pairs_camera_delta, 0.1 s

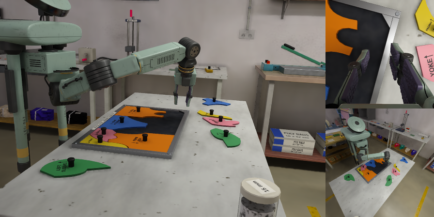R 84 -35 1272, -7 81 58, 100 3 7, 39. Base. Camera 387, 4 -96 -26

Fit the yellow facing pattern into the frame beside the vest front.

position x=+52 y=-3 z=+22 rotation rx=-0.1 ry=+2.1 rz=-0.3 | base forward=+0 left=+0 turn_left=+0.0
